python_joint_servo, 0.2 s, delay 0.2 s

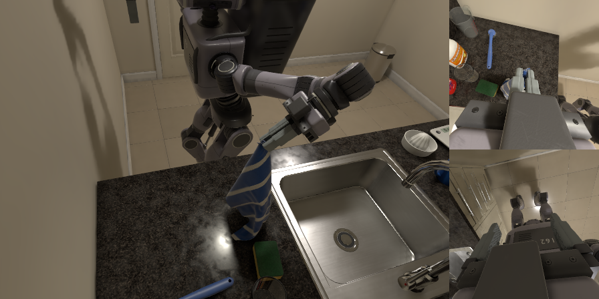R joints 150 -4 -107 57 151 -107 62, 341 23 1274, 0 0 -100, 0 -100 0, 94. L joints 72 134 -39 66 129 -99 -44, 103 684 1247, 75 0 -66, 1 -100 1, 8. Torso joints 350. Camera 346 1049 1677, -24 -63 -74, -96 28 7
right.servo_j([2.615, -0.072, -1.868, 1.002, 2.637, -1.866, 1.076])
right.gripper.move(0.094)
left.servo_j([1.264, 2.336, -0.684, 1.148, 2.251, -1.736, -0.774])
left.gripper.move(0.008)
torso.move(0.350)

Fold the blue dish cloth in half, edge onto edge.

left.gripper.move(0.005)
